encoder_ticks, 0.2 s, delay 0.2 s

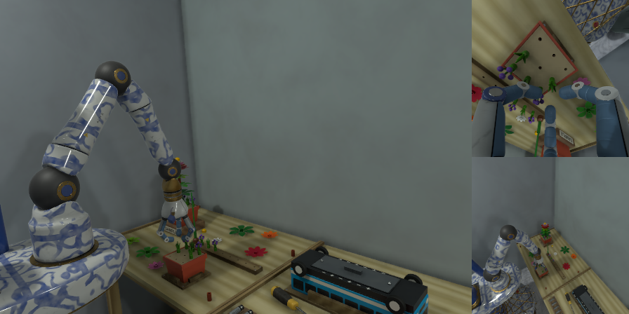R joints -12 32 -10 129 25 18 -129, 422 29 123, 5 4 -100, -32 95 2, 30, tips 0 -23 133, 20 12 133, -20 11 133. Torso joints 577. Base. Camera -190 -902 599, 69 70 -18, 70 -71 -6
1916,2408,1936,3515,2329,2254,584,30,0,-23,133,20,12,133,-20,11,133,577,0,0,2048

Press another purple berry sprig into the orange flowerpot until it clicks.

1847,2479,1851,3336,2310,2393,648,30,0,-23,133,20,12,133,-20,11,133,577,0,0,2048
